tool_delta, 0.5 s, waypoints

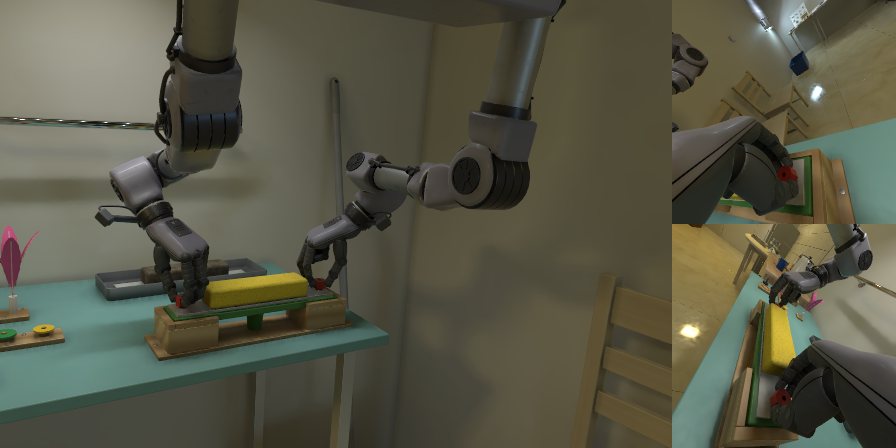R -8 340 1079, -7 100 4, -99 -6 -14, 17, tips 15 31 124, 22 63 125, 5 63 125, -12 41 58, -27 38 53. L -249 340 930, 9 100 2, -87 7 48, 16, tips 16 -31 123, 22 -62 125, 5 -63 125, -12 -41 58, -27 -39 53. Base. Camera 431, 1 20 98, 100 -7 0

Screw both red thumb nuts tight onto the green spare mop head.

R499500499502496558485t505530487i499484494m500485493r500501498l500502498 L498500499503505558485t502465483i499518493m500519490r500499498l500499498 B500500500
